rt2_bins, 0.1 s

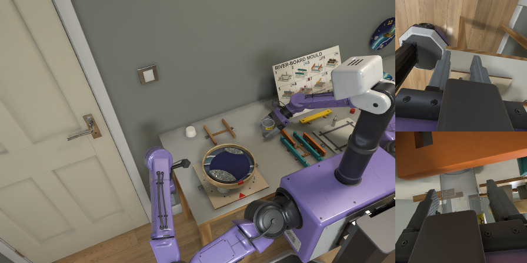R 597 -106 859, 11 76 -64, -99 14 0, 80. L 330 470 1006, 0 0 -100, 100 -2 0, 35. Base. Camera -248 507 1842, 70 -21 -69, -37 -92 -10

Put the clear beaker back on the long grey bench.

0 128 128 131 128 128 128 39 128 128 128 128 128 128 161 128 128 128
